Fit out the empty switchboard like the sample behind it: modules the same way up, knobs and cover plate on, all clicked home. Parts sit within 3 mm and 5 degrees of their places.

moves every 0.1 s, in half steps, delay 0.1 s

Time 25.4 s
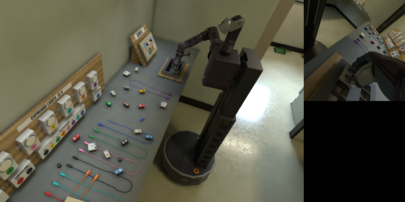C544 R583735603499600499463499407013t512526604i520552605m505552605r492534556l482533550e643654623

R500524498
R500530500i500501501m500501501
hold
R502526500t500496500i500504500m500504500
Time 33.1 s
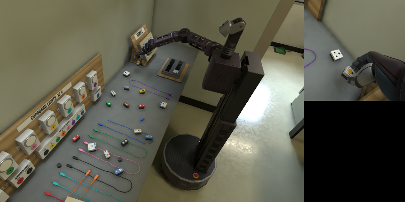C544 R501723601500600500402500520017t513525605i520555605m505555605r491535547l482535543e585652592

B494562469
B493565468
B493567468
B493565468
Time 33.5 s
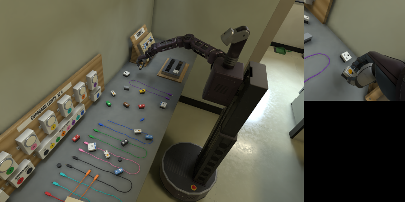C544 R507723584500600500405500530017t513525605i520555605m505555605r491535547l482535543e589652569

B494560470
B494554473
B495546477
B496537481
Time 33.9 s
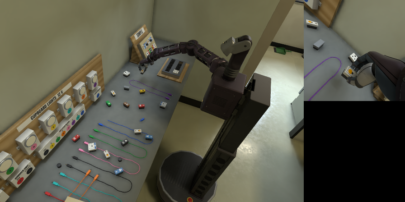C544 R511723572500600500407500537017t513525605i520555605m505555605r491535547l482535543e591652549

B497526487
B498515493
hold
hold
